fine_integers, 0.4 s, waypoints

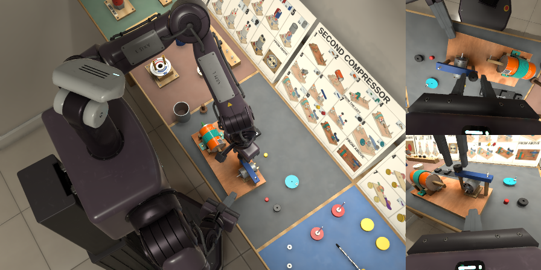R 300 -102 32, 74 43 -51, 50 -86 0, 0. L 384 -15 105, 0 0 -100, -18 98 0, 34. Base. Camera 99 -461 1516, 14 37 -92, 87 -49 -7
29995,-10156,3200,-24393,-6575,-13831,0,38359,-1520,10530,-2847,31273,48,3394,0,0,0

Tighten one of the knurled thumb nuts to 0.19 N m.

29897,-10330,2800,-24647,-6608,-13614,0,37982,-157,13030,-7362,29903,-937,0,1,-20,-8
